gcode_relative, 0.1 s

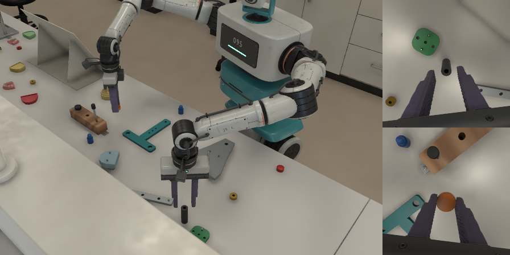R 530 -250 92, 0 0 -100, -51 -86 0, 34. L 568 305 91, 0 0 -100, 86 -50 0, 41. Base. Camera 969 930 966, -44 -65 -62, -83 55 1

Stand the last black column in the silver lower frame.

T1 G91 G1 X0.0 Y0.0 Z0.0 A0.0 B0.0 C0.0 S0.2
T2 G91 G1 X-0.2 Y0.4 Z-2.1
